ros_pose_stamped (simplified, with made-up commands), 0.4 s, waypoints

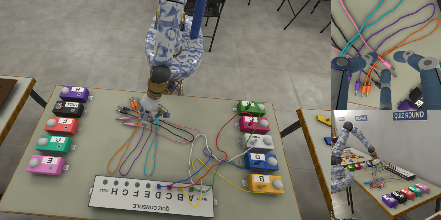R 509 -64 124, 29 -21 -93, 21 -94 28, 31, tips 0 -23 146, 21 11 146, -20 12 147. Base. Camera 857 23 844, -49 -1 -87, -7 100 3
pose: {position: {x: 0.5088, y: -0.0637, z: 0.1244}, orientation: {x: 0.975, y: 0.127, z: 0.134, w: 0.127}}
gripper: {position: 0.0306}
thumb: {thumb_x: 0.0000, thumb_y: -0.0232, thumb_z: 0.1464}
index: {index_x: 0.0206, index_y: 0.0114, index_z: 0.1464}
middle: {middle_x: -0.0200, middle_y: 0.0117, middle_z: 0.1466}
base: {forward: 0.0000, left: 0.0000, turn_left: 0.000}

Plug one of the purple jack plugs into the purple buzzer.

pose: {position: {x: 0.3708, y: -0.1154, z: 0.0450}, orientation: {x: 0.974, y: 0.225, z: -0.030, w: 0.012}}
gripper: {position: 0.0304}
thumb: {thumb_x: 0.0000, thumb_y: -0.0238, thumb_z: 0.1464}
index: {index_x: 0.0205, index_y: 0.0120, index_z: 0.1462}
middle: {middle_x: -0.0206, middle_y: 0.0119, middle_z: 0.1462}
